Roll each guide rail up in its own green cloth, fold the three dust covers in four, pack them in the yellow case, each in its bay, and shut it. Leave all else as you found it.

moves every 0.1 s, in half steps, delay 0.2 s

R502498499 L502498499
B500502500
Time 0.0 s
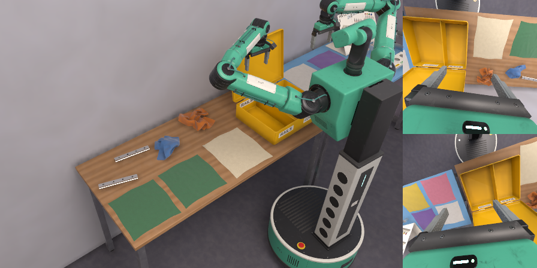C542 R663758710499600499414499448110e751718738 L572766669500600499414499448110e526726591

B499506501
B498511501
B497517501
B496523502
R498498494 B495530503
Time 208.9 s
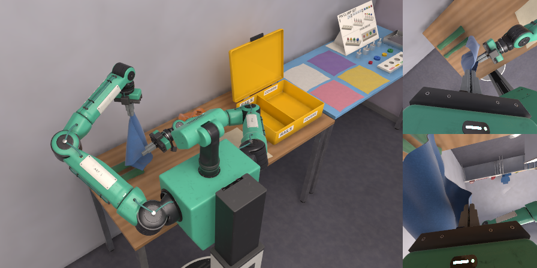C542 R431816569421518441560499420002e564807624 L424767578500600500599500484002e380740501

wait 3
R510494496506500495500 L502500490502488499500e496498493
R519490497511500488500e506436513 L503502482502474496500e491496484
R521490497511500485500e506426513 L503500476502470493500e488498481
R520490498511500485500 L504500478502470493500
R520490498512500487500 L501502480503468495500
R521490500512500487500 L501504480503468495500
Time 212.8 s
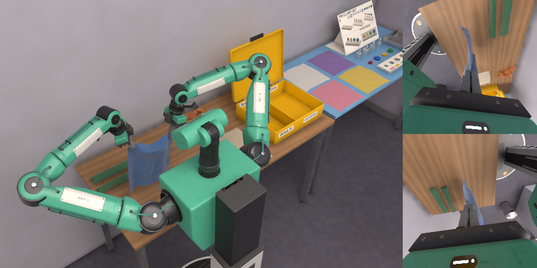C542 R468791570481597486560500420002e564727610 L429783543528594521474487596002e363744454

R514484495511500485500 L512508484494472487500
R514484495511500485500 L511508485494472487500
R514484495511500485500 L511508485494472490500
R513486494509500486500 L512506487494474490500
R509492495506500492500 L508504491498484494500
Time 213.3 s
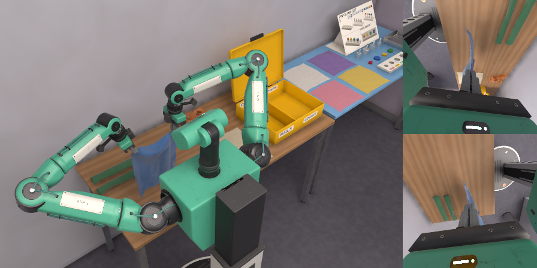C542 R472787569495600497560500420002e559720605 L431786539533591524448496585002e363745448

Re496492495 L503500497
R503498500
hold
hold
hold
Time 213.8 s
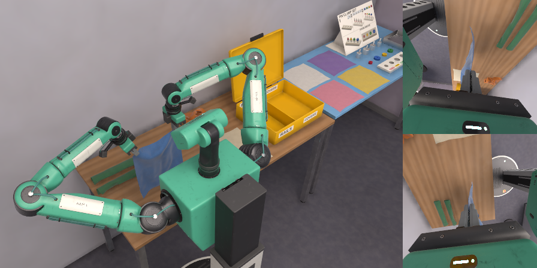C542 R473786569500600500560500420002e558717603 L433787537534591526440500580002e363745446

R503500500 L504498499
L506498500
R504500499
L503500500
hold
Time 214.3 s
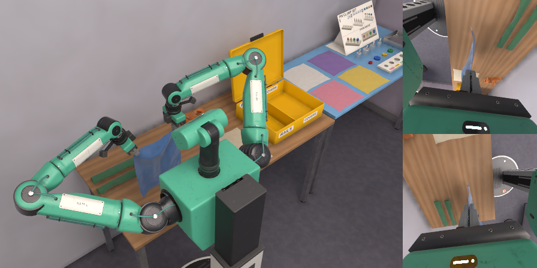C542 R473786569500600500560500420002e558718603 L433787538533591525440500580002e363745447

hold
hold
hold
hold
hold
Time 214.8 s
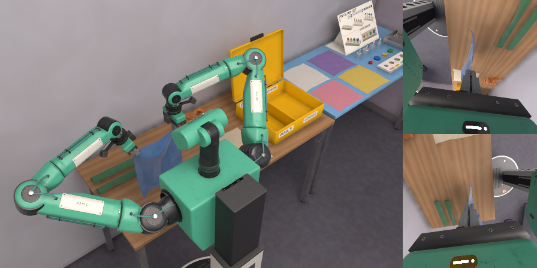C542 R473786569500600500560500420002e558718603 L433787538533591525440500580002e363745447

hold
hold
hold
hold
hold
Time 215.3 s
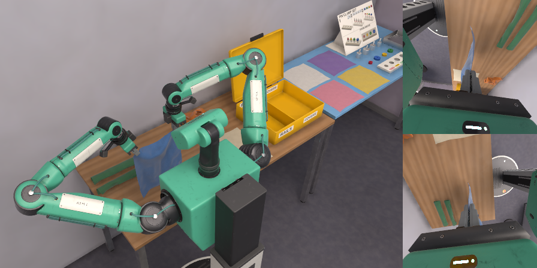C542 R473786569500600500560500420002e558718603 L433787538533591525440500580002e363745447

hold
hold
hold
hold
hold
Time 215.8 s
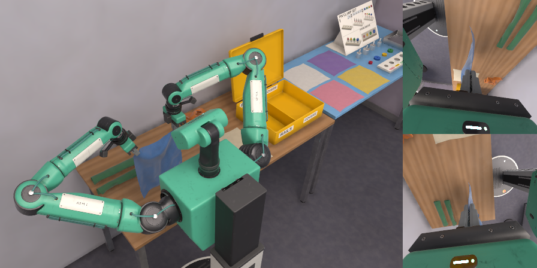C542 R473786569500600500560500420002e558718603 L433787538533591525440500580002e363745447

hold
hold
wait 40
R503498500
R504498502 L500498497
R507498502 L499498496
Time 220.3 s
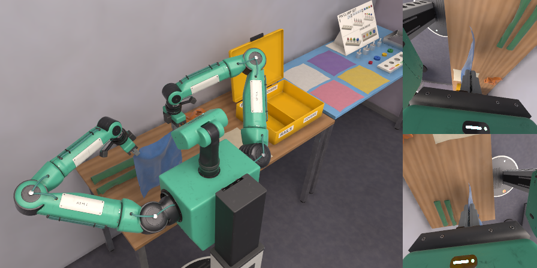C542 R473786569500600500560500420002e558718603 L433787538533591525440500580002e363745447

R507500502 L498498494
R507498502 L498498494499498498500
R507498502 L496498495
R507498505 L496498495
R507500505 L498498494
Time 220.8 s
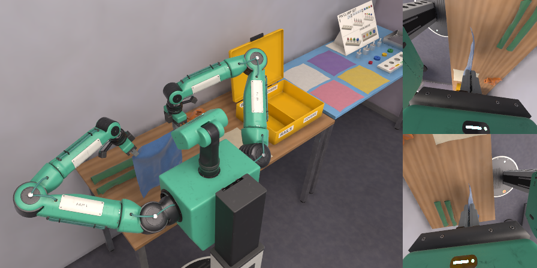C542 R474786570500600500560500420002e559718604 L432787537534591525439501580002e363746445

R507498502 L498498494
R507498502 L498498494
R507498502 L498498494
R508500503 L496498495
R502498499 L503498500
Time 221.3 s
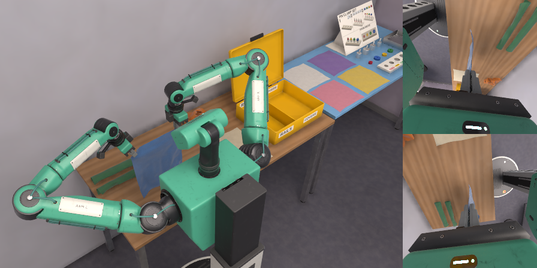C542 R475786571500600500560500420002e561719604 L430787535534590525440500580002e363747444

hold
hold
hold
hold
hold
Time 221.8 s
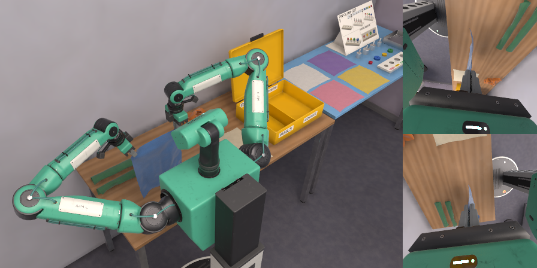C542 R475786571500600500560500420002e561719604 L430787536534591525440501580002e363747444

hold
R502500499 L502500499 B497502500
B489509500
B477519500
B467527500
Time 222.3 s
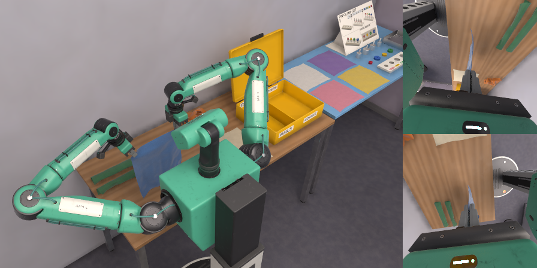C542 R475787568500600499560500420002e560719602 L431788533534591525440501580002e362747441

B460532500
B457534500
B458534500
B463530500
B471523500
